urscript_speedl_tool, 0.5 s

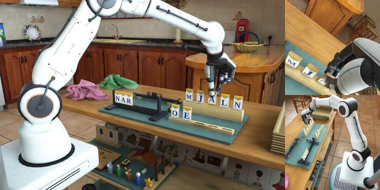R 311 302 1043, 1 100 0, 56 -1 83, 4, tips 21 54 177, 34 79 178, 9 79 179, -14 57 89, -30 56 80. Camera 425, 0 29 96, 100 1 0

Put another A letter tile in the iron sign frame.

speedl(in_tool([0.080, -0.084, -0.068, 0.00, 0.00, 0.00]), a=5)
rq_move(255)
set_thumb([0.000, 0.000, 0.000])
set_index([0.000, 0.000, 0.000])
set_middle([0.000, 0.000, 0.000])
set_ring([-0.001, 0.003, -0.013])
set_little([-0.002, 0.004, -0.009])
